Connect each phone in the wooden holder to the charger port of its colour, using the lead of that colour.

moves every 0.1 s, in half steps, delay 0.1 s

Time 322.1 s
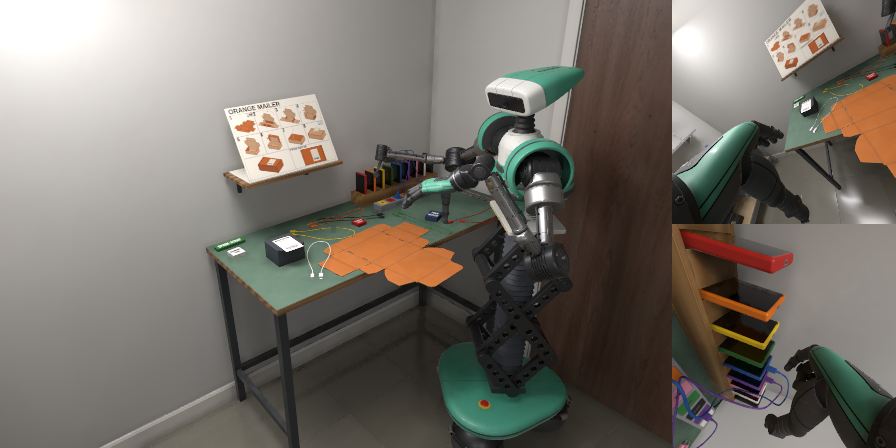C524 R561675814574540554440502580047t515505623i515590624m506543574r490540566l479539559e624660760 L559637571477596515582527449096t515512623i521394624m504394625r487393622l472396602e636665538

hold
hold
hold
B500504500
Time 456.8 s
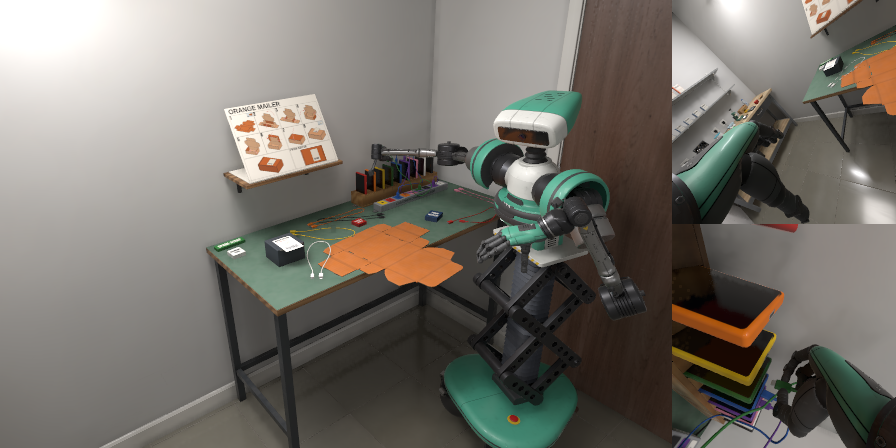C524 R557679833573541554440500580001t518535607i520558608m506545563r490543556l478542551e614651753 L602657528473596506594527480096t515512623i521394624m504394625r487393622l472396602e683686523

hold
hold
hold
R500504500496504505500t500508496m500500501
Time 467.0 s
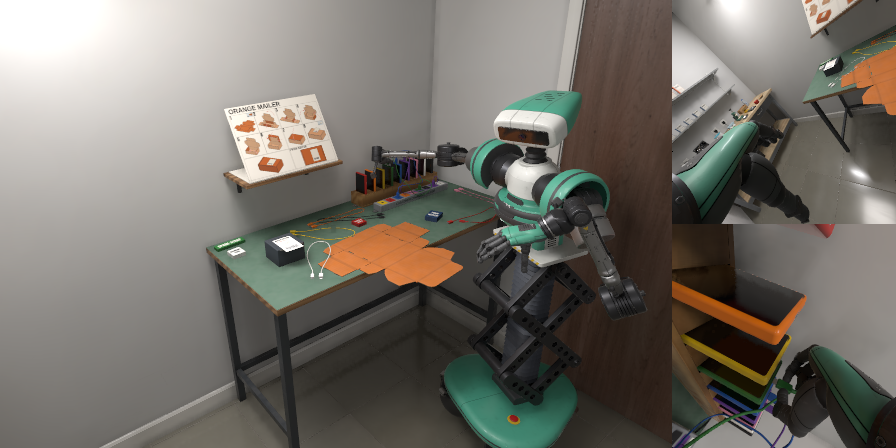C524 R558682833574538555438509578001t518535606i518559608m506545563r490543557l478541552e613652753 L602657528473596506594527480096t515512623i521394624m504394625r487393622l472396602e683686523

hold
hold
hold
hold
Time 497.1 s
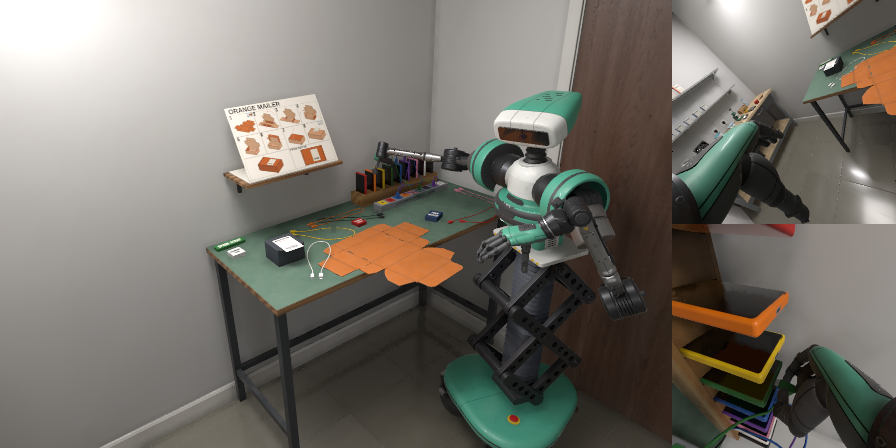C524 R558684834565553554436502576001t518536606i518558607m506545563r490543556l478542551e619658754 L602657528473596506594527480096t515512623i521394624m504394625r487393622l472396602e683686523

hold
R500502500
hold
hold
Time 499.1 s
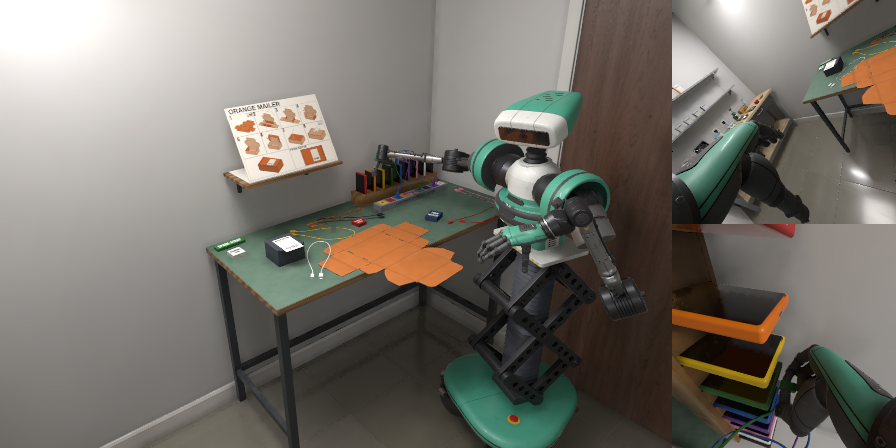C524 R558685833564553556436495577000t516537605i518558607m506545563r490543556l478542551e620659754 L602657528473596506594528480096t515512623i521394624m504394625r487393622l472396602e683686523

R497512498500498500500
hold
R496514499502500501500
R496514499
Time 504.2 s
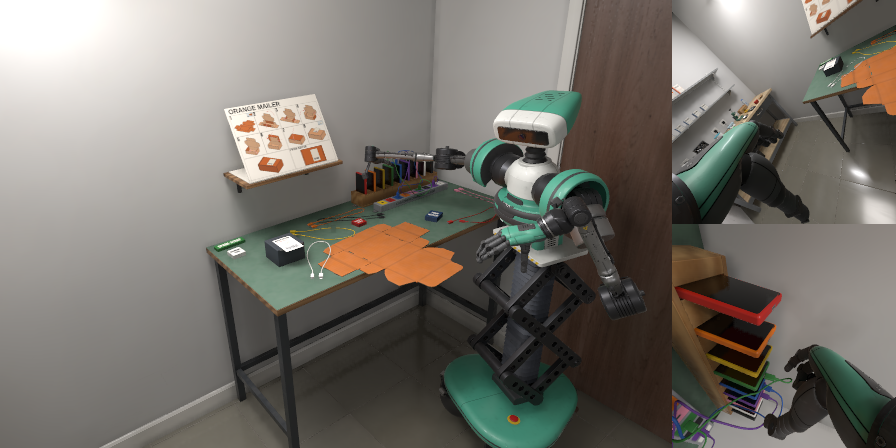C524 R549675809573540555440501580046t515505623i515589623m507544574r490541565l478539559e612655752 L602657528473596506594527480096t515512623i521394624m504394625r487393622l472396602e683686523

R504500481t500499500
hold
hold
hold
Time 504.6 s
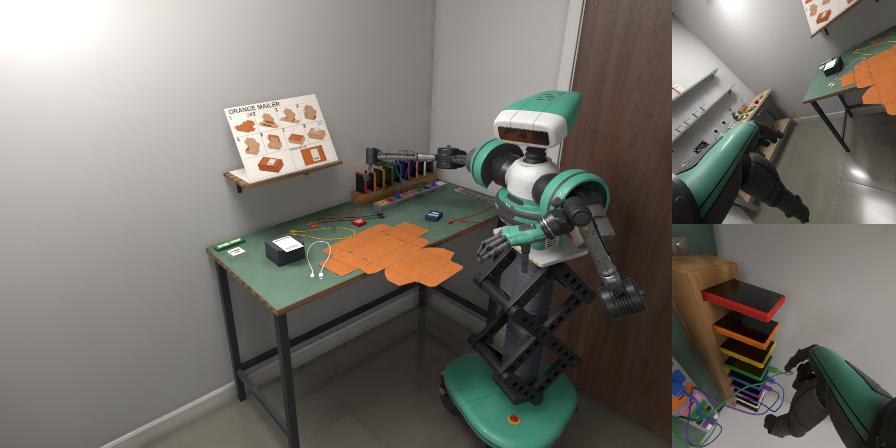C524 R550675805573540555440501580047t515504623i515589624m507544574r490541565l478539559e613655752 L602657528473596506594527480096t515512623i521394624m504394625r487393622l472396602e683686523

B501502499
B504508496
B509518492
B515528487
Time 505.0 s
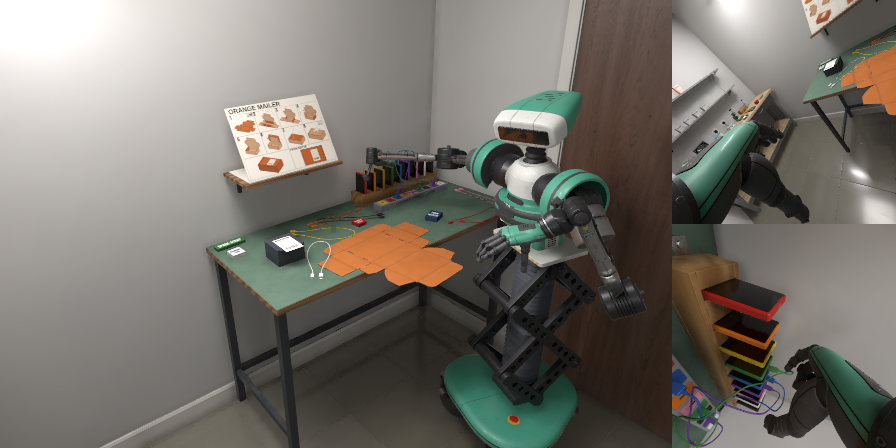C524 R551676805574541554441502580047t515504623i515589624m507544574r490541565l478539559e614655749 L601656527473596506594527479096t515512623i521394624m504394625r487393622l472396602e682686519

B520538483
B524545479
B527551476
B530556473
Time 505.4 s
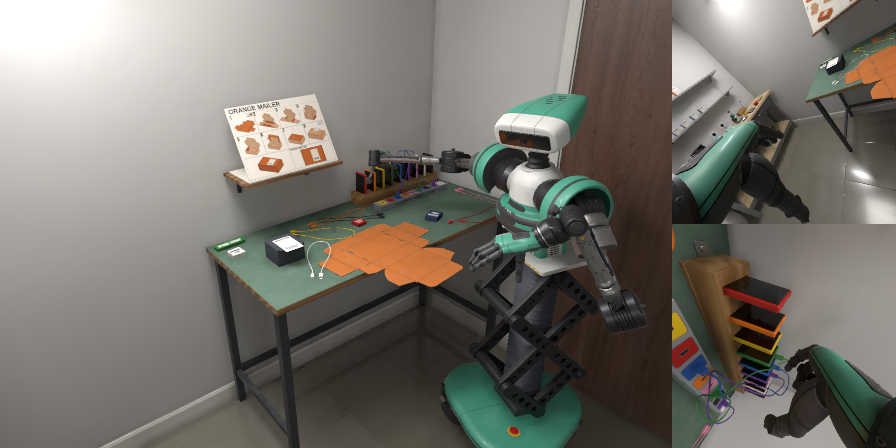C524 R556675791577540550445501584047t515504623i515589624m507544574r490541565l478539559e616655732 L591657511474596508593527474096t515512623i521394624m504394625r487393622l472396602e670686498

B531559471
B532560471
B532560472
B532558473
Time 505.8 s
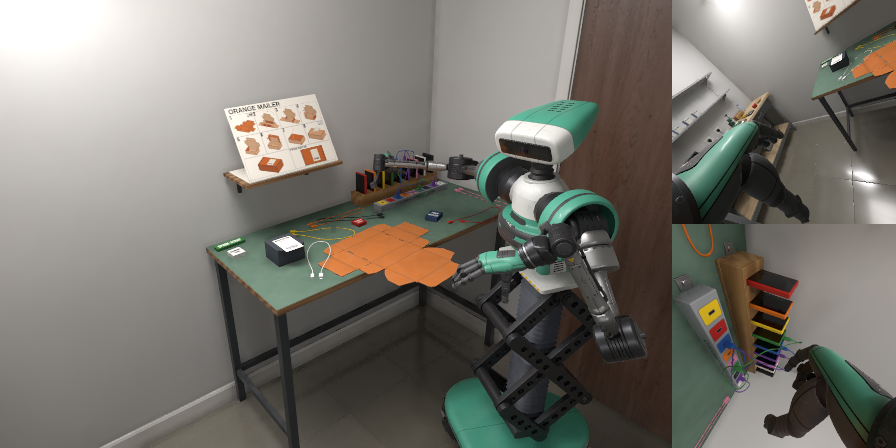C524 R563675772581540543452501588047t515504623i515589624m507544574r490541565l478539559e618655708 L575657490474596510590527466096t515512623i521394624m504394625r487393622l472396602e653686471

B529554474
B526548476
B522541480
B517533484
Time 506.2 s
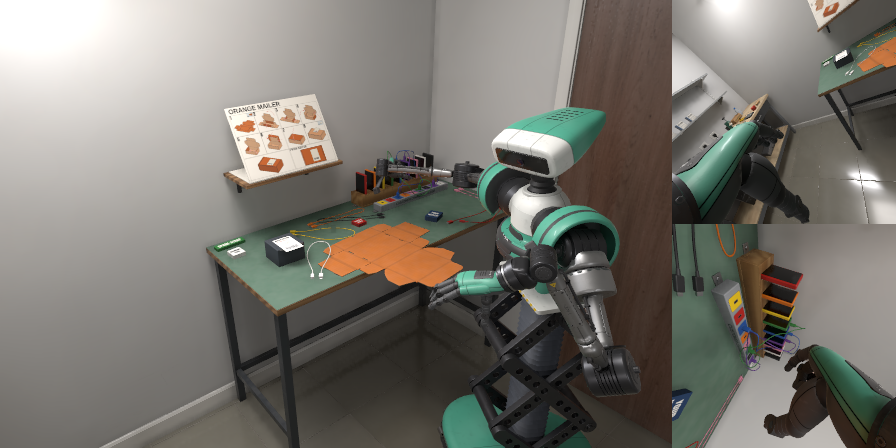C524 R568675754584540537459501591047t515504623i515589624m507544574r490541565l478539559e618655688 L559657473475596512587527460096t515512623i521394624m504394625r487393622l472396602e636686449

B512524489
B507514493
B504505497
B504501498
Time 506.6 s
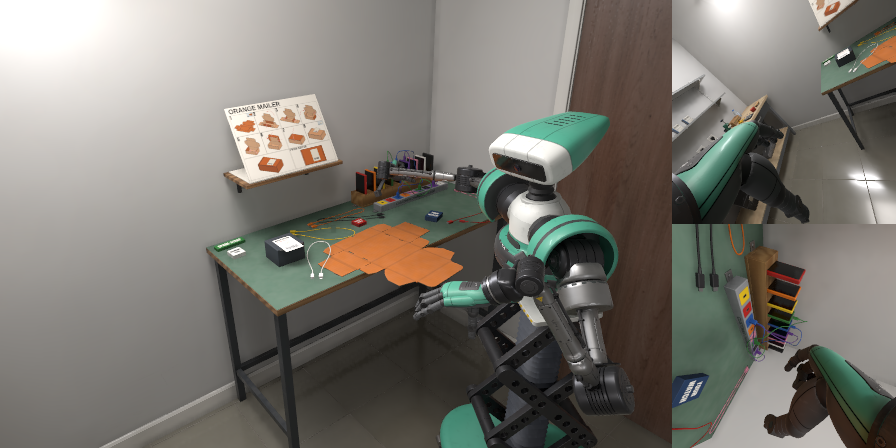C524 R570674747585540535461501592047t515504623i515589624m507544574r490541565l478539559e618655681 L552657466476596513586527457096t515512623i521394624m504394625r487393622l472396602e630686442

R502504507 B508501497
B514503494
B521505491
B526506488
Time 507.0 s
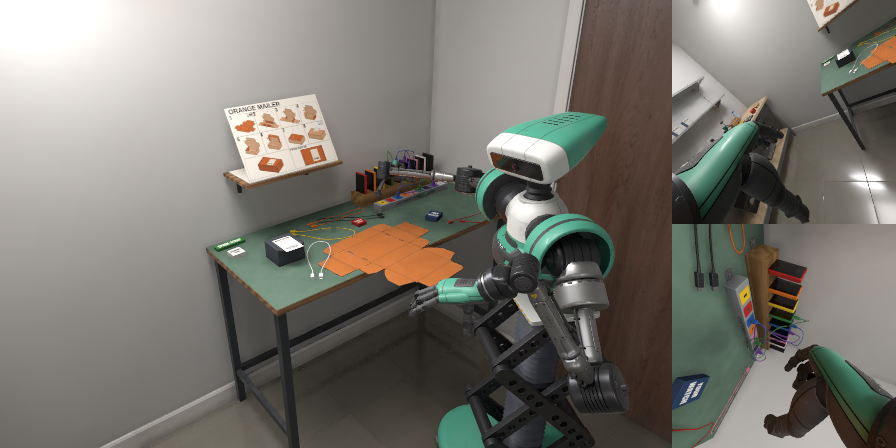C524 R569675749585541534463501593047t515504623i515589624m507544574r490541565l478539559e615655680 L548657467475596513586528456096t515512623i521394624m504394625r487393622l472396602e623686441

B530506486
B534507484
B537507483
B540508481
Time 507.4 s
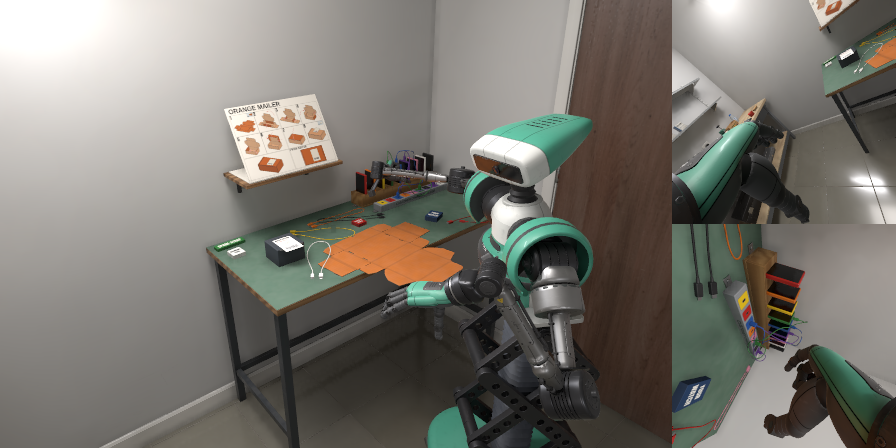C524 R564675748586541530467501594047t515504623i515589624m507544574r490541565l478539559e607655678 L531657468476596514584528453096t515512623i521394624m504394625r487393622l472396602e604686439

B543508480
B545509479
B546509479
B546509479
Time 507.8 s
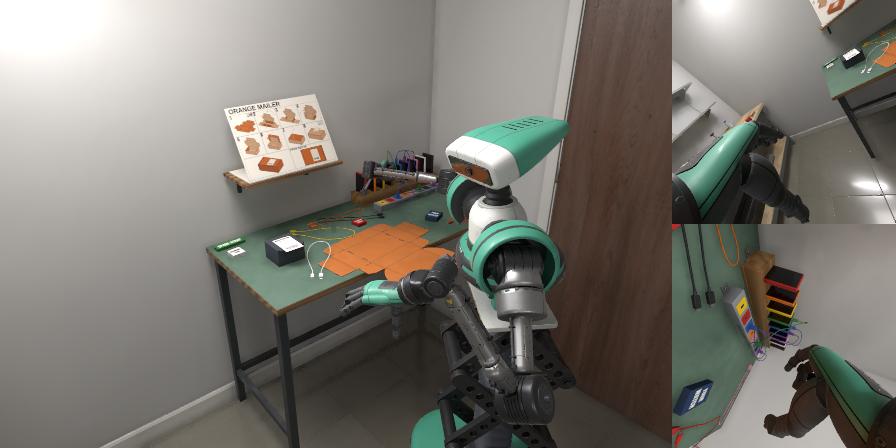C524 R557675748588540525472501596047t515504623i515589624m507544574r490541565l478539559e596655676 L507657470477596515581527448096t515512623i521394624m504394625r487393622l472396602e578686437

B546509479
B545509479
B544509480
B541509481
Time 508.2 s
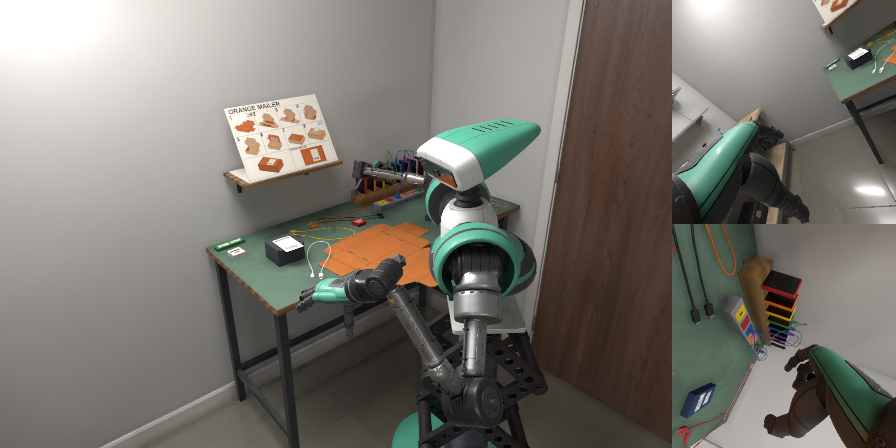C524 R550675748589540519478501598047t515504623i515589624m507544574r490541565l478539559e584655674 L483657474478596517577527443096t515512623i521394624m504394625r487393622l472396602e552686436

B538508482
B535507484
B531506486
B527505488
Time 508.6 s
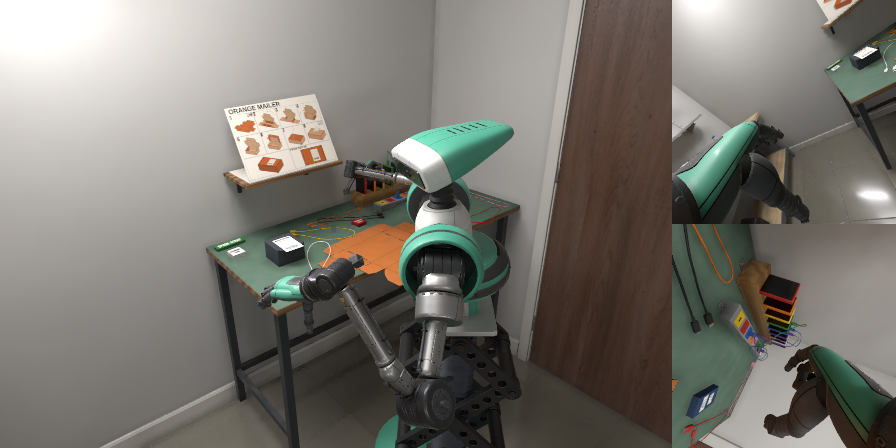C524 R544675749590540515483501599047t515504623i515589624m507544574r490541565l478539559e575655673 L463657479479596518574527439096t515512623i521394624m504394625r487393622l472396602e532686437

B522504490
B517504492
B511503494
B506501497
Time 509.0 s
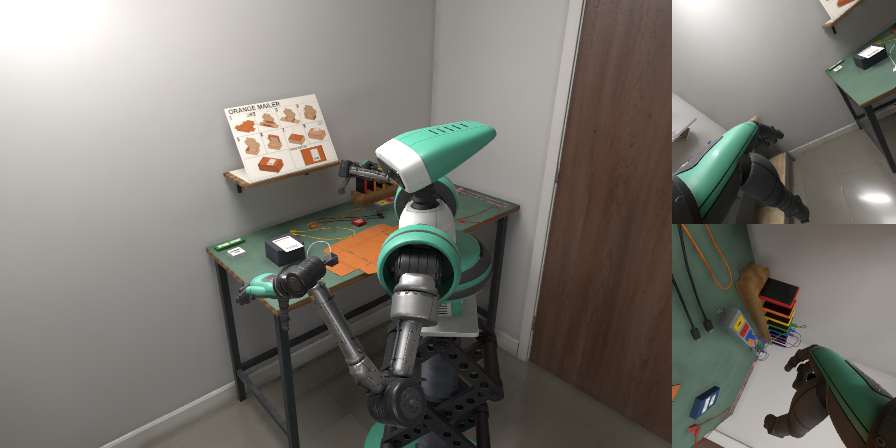C524 R540675750591540512486501599047t515504623i515589624m507544574r490541565l478539559e570655673 L452657482480596518573527437096t515512623i521394624m504394625r487393622l472396602e521686438

hold
hold
hold
hold
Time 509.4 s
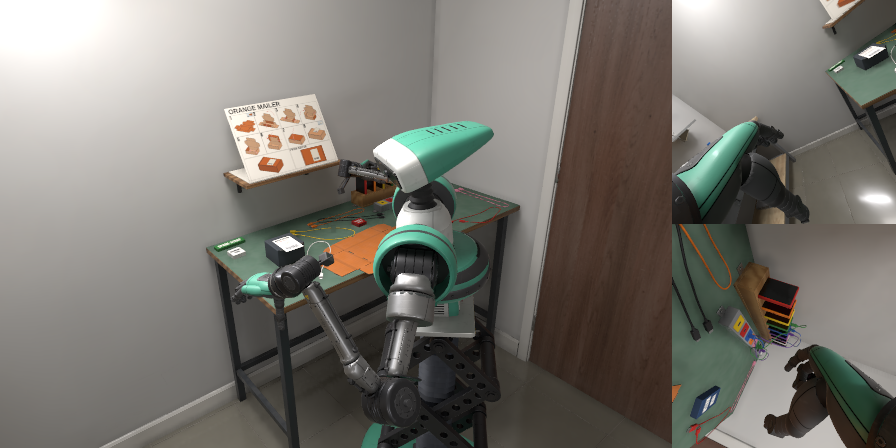C524 R541675750591540512486501599047t515504623i515589624m507544574r490541565l478539559e570655673 L452657482480596518572527437096t515512623i521394624m504394625r487393622l472396602e521686438

hold
R474508485499498514500
R447518470500494530500
R424526458498490543500
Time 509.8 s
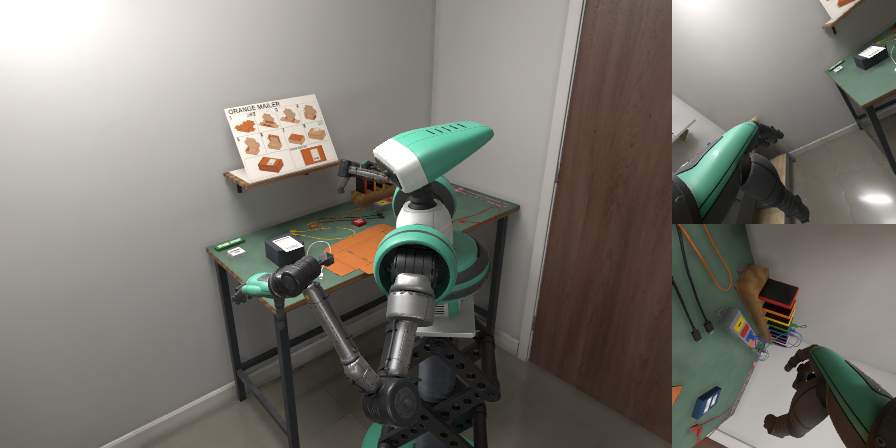C524 R537676748587547513485501599047t515504623i515589624m507544574r490541565l478539559e569657672 L452657482480596518572527437096t515512623i521394624m504394625r487393622l472396602e521686438

R412532451497490550500
R405534446498490556500
R405534443498492556500
R406534442496496555500
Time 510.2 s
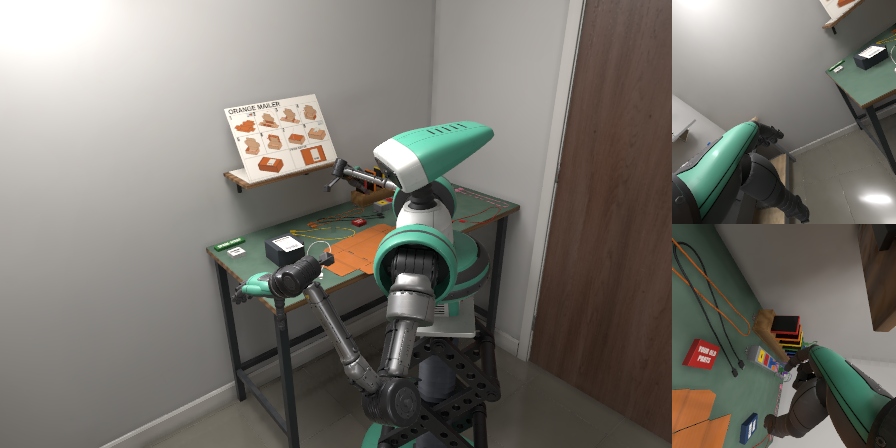C524 R517684738563575518478495598047t515504623i515589624m507544574r490541565l478539559e567667670 L452657482480596518572527437096t515512623i521394624m504394625r487393622l472396602e520686438

R407532440495500554500
R408532439493502552500
R410532437494504551500e473550472
R410534437493506552500e474550468
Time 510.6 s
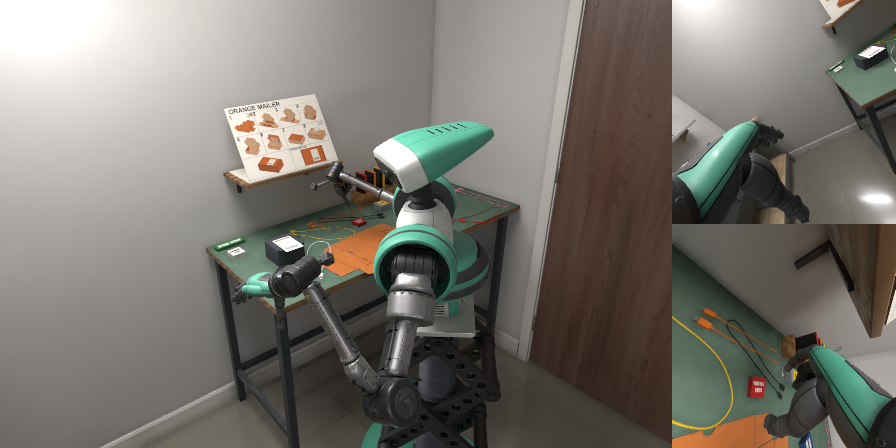C524 R496692725530594515481491598047t515504623i515589624m507544574r490541565l478539559e561678664 L452657482480596518572527437096t515512623i521394624m504394625r487393622l472396602e520686438

R411536435493508552500
R414536435490512553500
R417538435488514553500
R419540434488516553500
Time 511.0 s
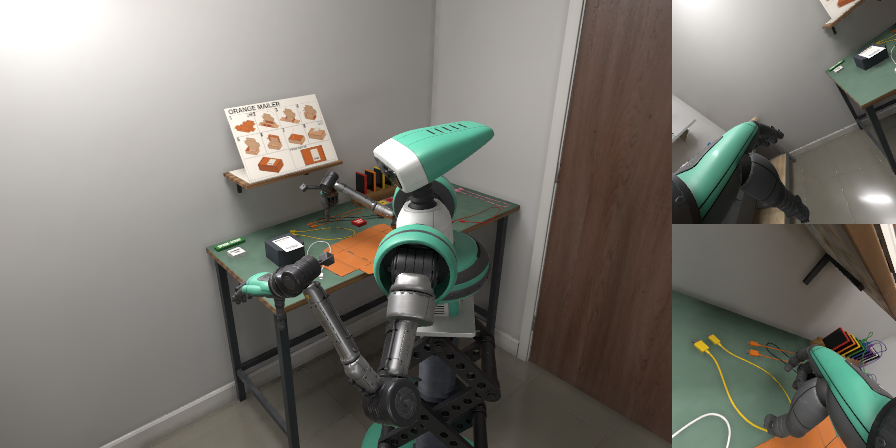C524 R476700711493599508493491599047t515504623i515589624m507544574r490541565l478539559e555690655 L452657482480596518572527437096t515512623i521394624m504394625r487393622l472396602e521686438

R424548438487516550500
R442564454491512538500
R460576473494508525500e504532461
R475576504496504512500
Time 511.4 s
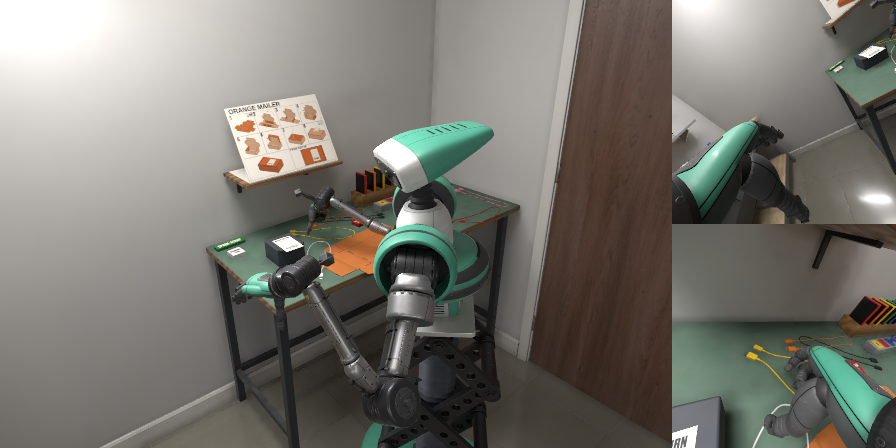C524 R460711699463593503504499600047t515504623i515589624m507544574r490541565l478539559e552699644 L451657482480596518572527437096t515512623i521394624m504394625r487393622l472396602e521686438

R483562532498502506500
R483538560
R479516574
R478504579
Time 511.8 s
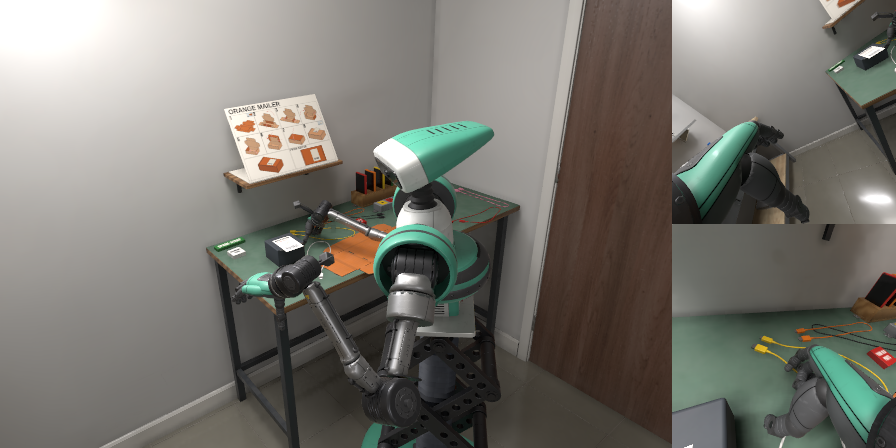C524 R456723707459591502506501600047t515504623i515589624m507544574r490541565l478539559e548698645 L452657482480596518572527437096t515512623i521394624m504394625r487393622l472396602e521686438

R479500574
R484500558
R491498538
R497498518
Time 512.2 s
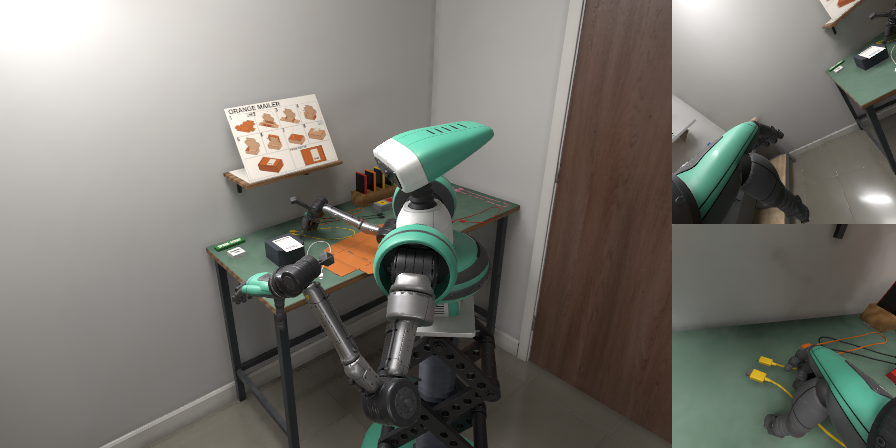C524 R452724720459591502506501600047t515504623i515589624m507544574r490541565l478539559e541692649 L451657482480596518572527437096t515512623i521394624m504394625r487393622l472396602e521686438

R500498507
hold
hold
R480488487490500500500
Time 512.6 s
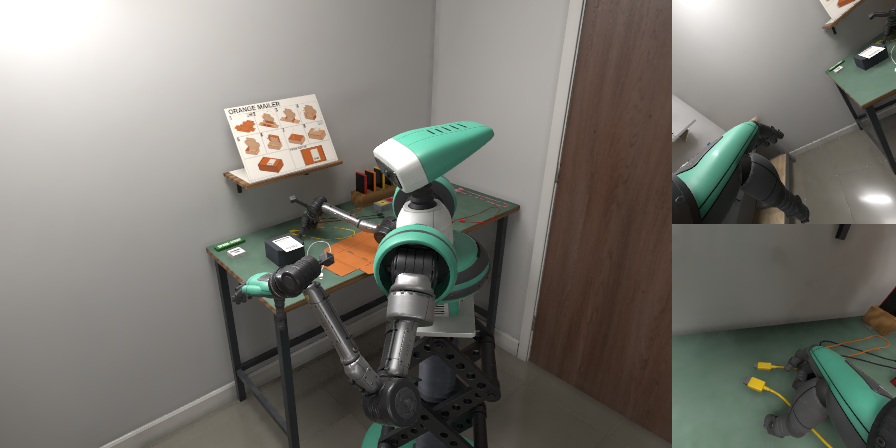C524 R451723722459591502506500600047t515504623i515589624m507544574r490541565l478539559e541692649 L452657482480596518572527437096t515512623i521394624m504394625r487393622l472396602e521686438

R458476476483502500500
R452476471480502500500
R461488476483502500500
R476502485490500500500
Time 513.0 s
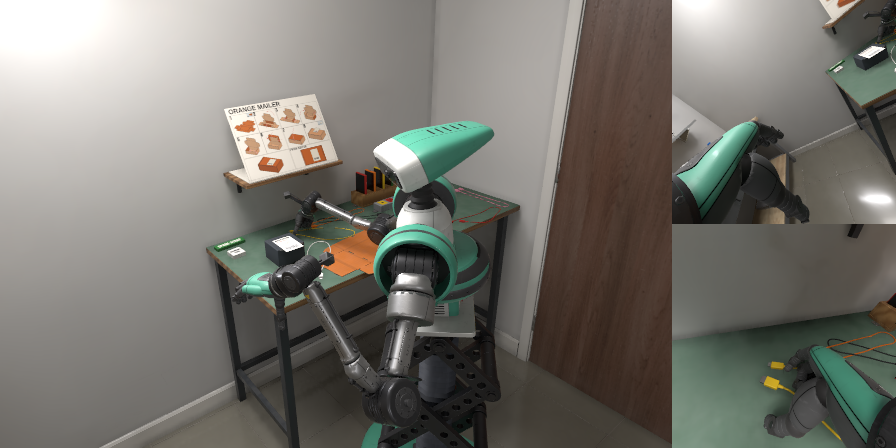C524 R444720717459591492507512599047t515504623i515589624m507544574r490541565l478539559e531687648 L451657482480596518572527437096t515512623i521394624m504394625r487393622l472396602e521686438

R492512497
R502512511
R503506522
R504500528
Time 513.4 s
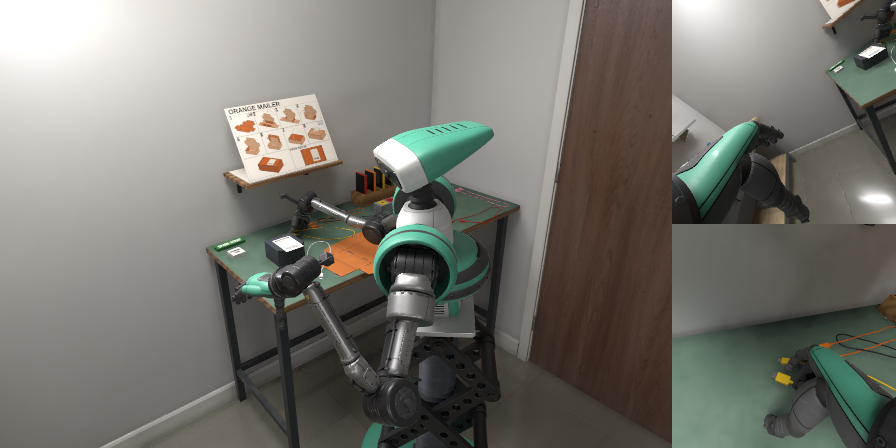C524 R442722717459591490507514599047t515504623i515589624m507544574r490541565l478539559e529685649 L452657482480596518572527437096t515512623i521394624m504394625r487393622l472396602e521686438

R502500527i500501501
R501500518
Rt500501498i500498495
R500502500503500500500t500506493i500491487
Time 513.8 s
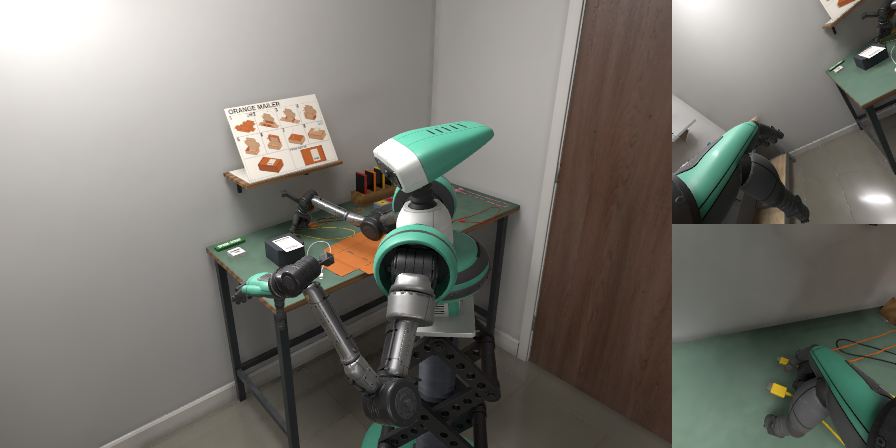C524 R442722722459591490507514599047t515504623i515589624m507544574r490541565l478539559e528683650 L452657482480596518572527437096t515512623i521394624m504394625r487393622l472396602e521686438

R500504497504500501500t500512484i501489484
R498508496506500499500t501511485i502490488
R497510498507500500500t501510490i502490495
R496512499507500500500t501509496i501492499
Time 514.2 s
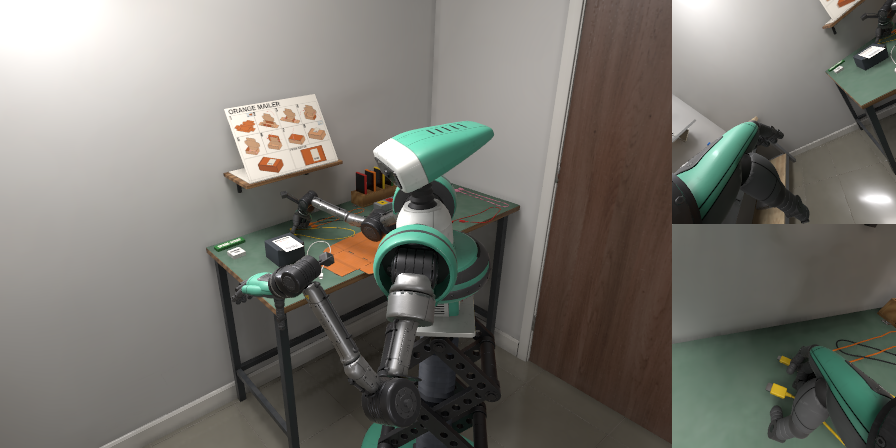C524 R442723721459591493507511599028t516516608i516576608m507544574r490541565l478539559e529684649 L452657482480596518572527437096t515512623i521394624m504394625r487393622l472396602e521686438

R498512499507500500500t500505499i500495500
R498512499506500499500i500497500
R498512499506500499500t500501500i500499500
R499508502508500499500
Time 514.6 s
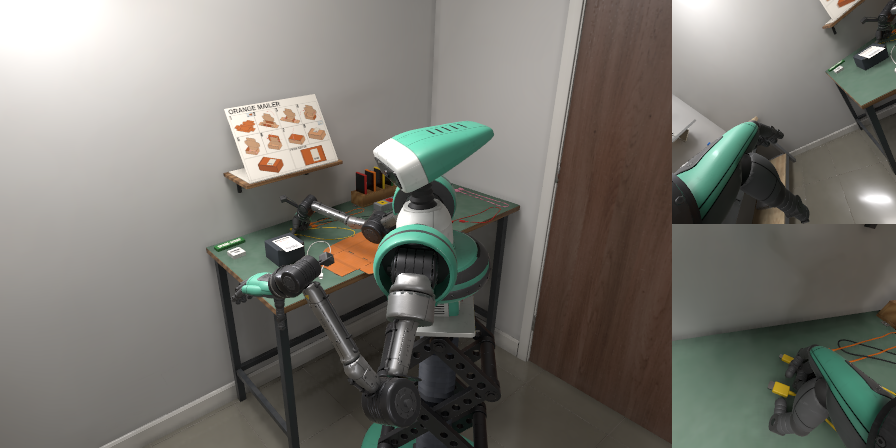C524 R441726721459591497507506600019t516522606i517569608m507544574r490541565l478539559e529686648 L452657482480596518572527437096t515512623i521394624m504394625r487393622l472396602e521686438

R499504502508500499500
R500500500507500500500t500502499i500496499m500500499
R500500500506502499500t501502500i500499500m499500500
R502502501t500503499i500498499m500500499
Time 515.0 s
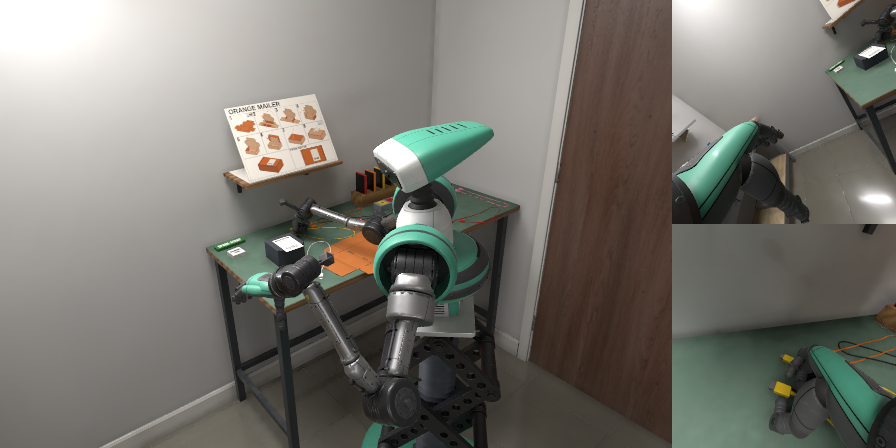C524 R441727722460591502507501600016t517524606i517567607m507544574r490541565l478539559e530687648 L452657482480596518572527437096t515512623i521394624m504394625r487393622l472396602e521686438

R502500501502500501500t501501501i500502501m500500501
R500504500
R500508500
hold
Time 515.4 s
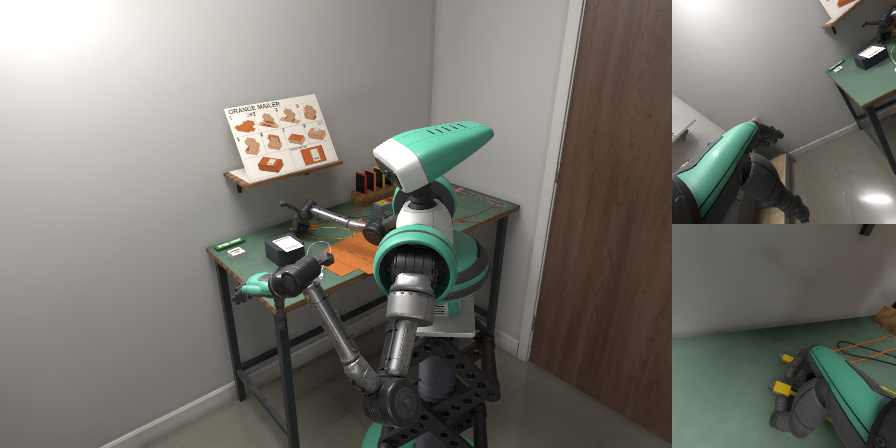C524 R441727722460591503507500600015t517526607i517568608m506544575r490541565l478539559e530687648 L452657482480596518572527437096t515512623i521394624m504394625r487393622l472396602e521686438

hold
Rt499500500
hold
Rt500502500i500497500
R500504500t500503499i500497499m500500499
Rt500504499i500496499m500500497r500500498l501501498
R500506500t500504499r500500497
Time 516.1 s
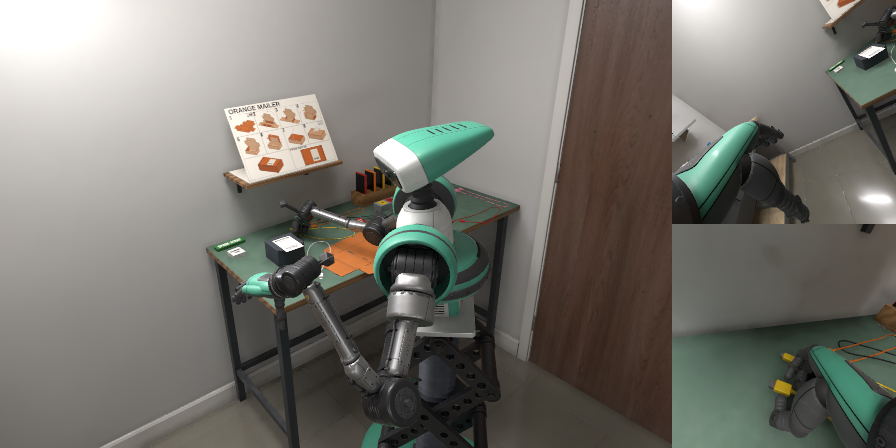C524 R441728722459591503507500600012t518527606i517566607m506544574r490541565l479539559e530687647 L452657482480596518572527437096t515512623i521394624m504394625r487393622l472396602e521686438

R500504500t500504499i501497499m500500497l501500497
R500504500t500504499i501497499m500500497r500500497l500500498
Rt500505499i501496499m500500497r500500497l500500498
Rt500505499i500496499m500500497l500500498
Rt500505499i500496499m500500497r500500497l501501498
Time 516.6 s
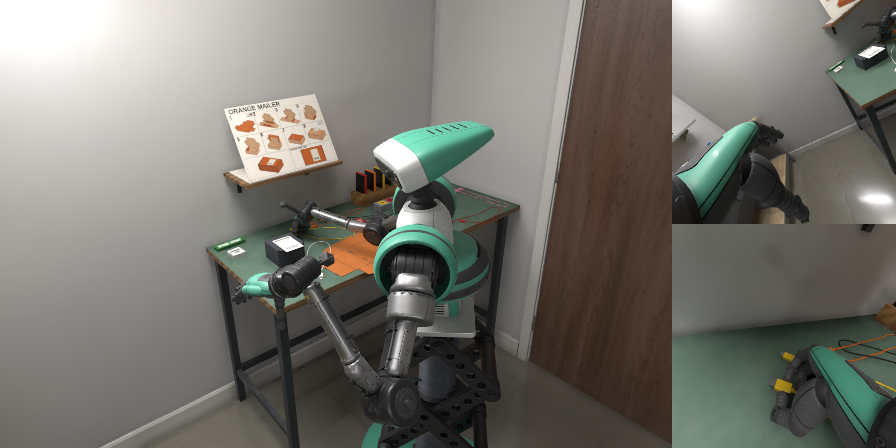C524 R441728722459591503507500600006t518532605i519562606m506544569r490541561l479540555e530687647 L452657482480596518572527437096t515512623i521394624m504394625r487393622l472396602e521686438

Ri500496499m500500497l500501498
Rt500505499i501495499m500500497r500501497l500501498
Rm500500497l500500498
Rt500506498i501494498m500500497l500501498
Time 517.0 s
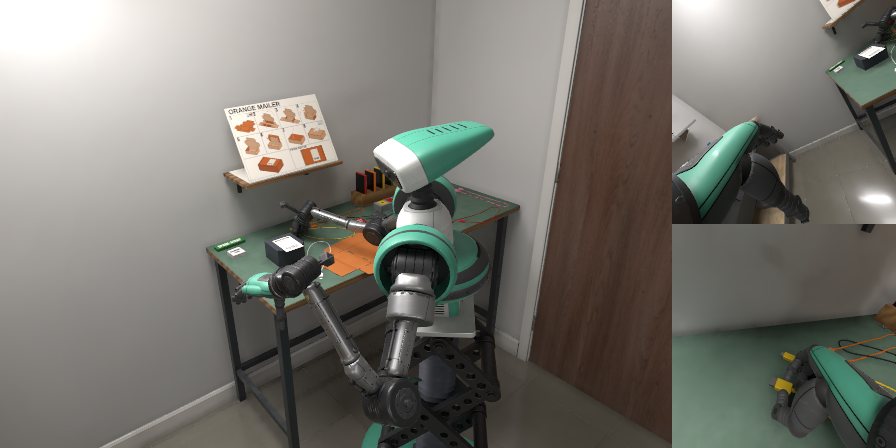C524 R441728722459591503507500600004t518533605i518561607m506544566r490541558l478541553e530687647 L452657482480596518572527437096t515512623i521394624m504394625r487393622l472396602e521686438

Rm500501498r500501499
Rt500507498
hold
Rr499501499
hold
R500502500
R500494500
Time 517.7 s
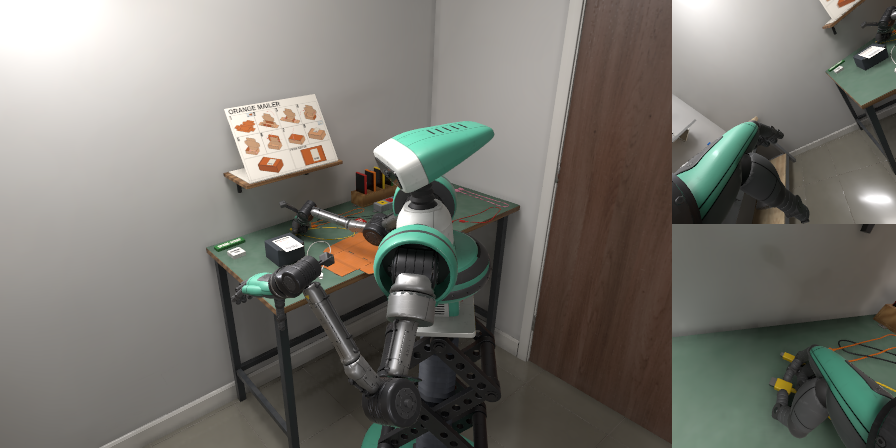C524 R441728722459591503507500600004t518534606i518561607m506545563r490543556l478542551e530687647 L452657482480596518572527437096t515512623i521394624m504394625r487393622l472396602e521686438

R500484503
R499478512500502500500t500505498
R498480523t500502498i501496498
R498488533500504500500t500502499i501497499m500500501r500500501l500500501
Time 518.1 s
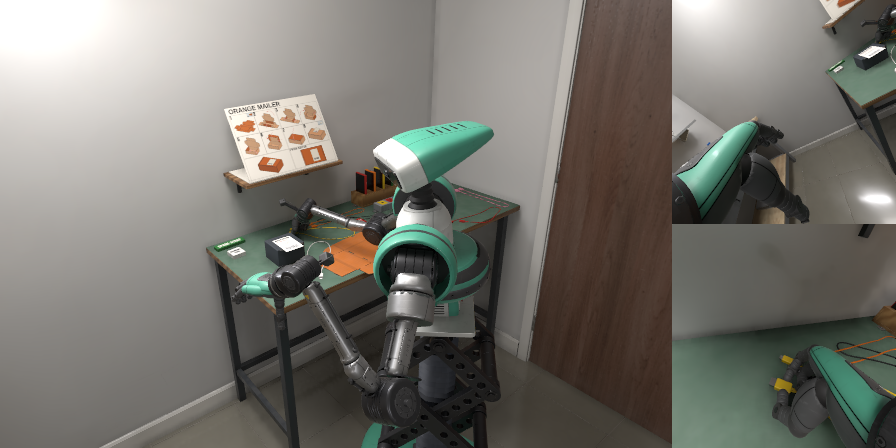C524 R441725723460591503508500600004t518534606i518561607m506545563r490543556l478542551e529685648 L452657482480596518572527437096t515512623i521394624m504394625r487393622l472396602e521686438

R496494542500506500500m500500502l501499501
R495498546498506499500r500499502l501499502
R495500544500504500500
R496502532500504500500t500504499i500496498
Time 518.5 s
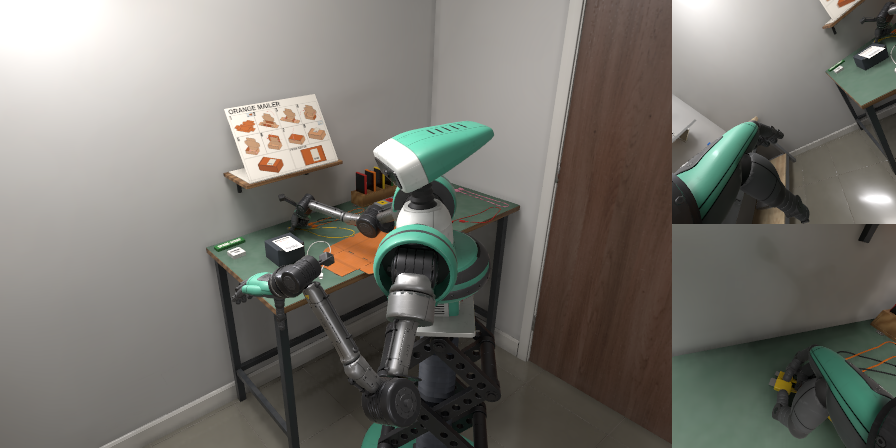C524 R440724732460592504511501599004t518533606i519561608m506545565r490542558l479541552e522675651 L452657482480596518572527437096t515512623i521394624m504394625r487393622l472396602e521686438

R498504519t500504498m500500499r500501499l500501499
R501502508t500505498i500495497r500501498
Rt500503499i500497499
Rt500502499r500500499
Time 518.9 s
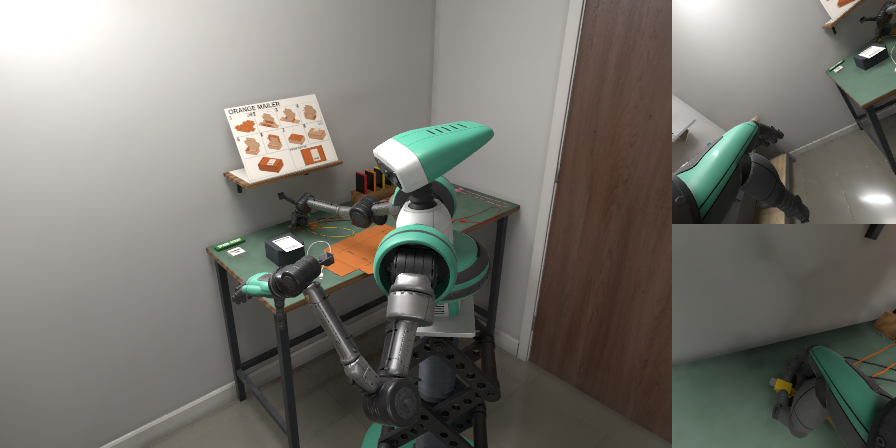C524 R440725736460592504513501599004t518534606i518561607m506545564r490543557l478542552e519671652 L452657482480596518572527437096t515512623i521394624m504394625r487393622l472396602e521686438

Rm500500501r500500501l501499501
Rm500499502
R500502500i500498499r500499502l501499502
R499504502502500501500m500499502r500499502
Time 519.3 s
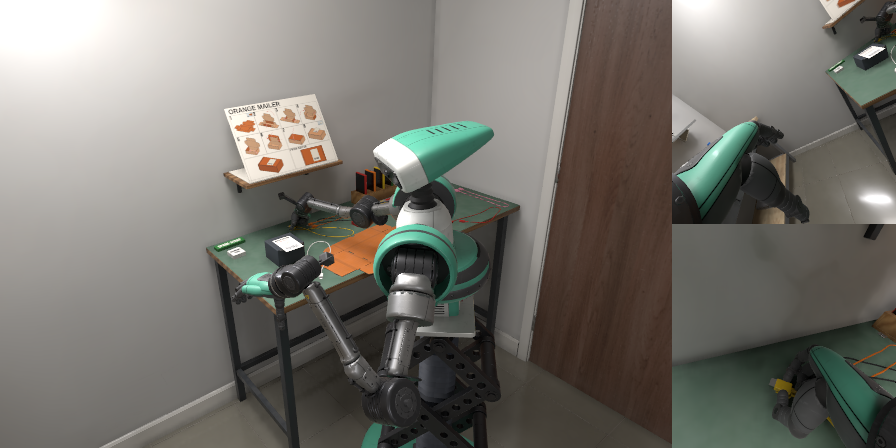C524 R440725736460592505513500599004t517533606i518561608m506544565r490542558l479541553e519671652 L452657482480596518572527437096t515512623i521394624m504394625r487393622l472396602e521686438

R499506502502500507500t500502500m500500502r500499502
R500508500502502514500l500500501
R502508501502502517500t500501500i500499499m500500502r500500501
R502508501502500517500r500500501l500499502
